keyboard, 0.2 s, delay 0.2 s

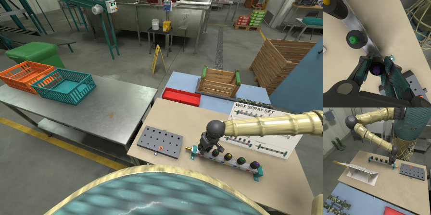R 261 734 316, 0 100 0, -93 0 -36, 30. Base. Camera 800, 0 74 67, 100 0 0

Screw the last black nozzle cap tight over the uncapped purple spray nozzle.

> e22 x10
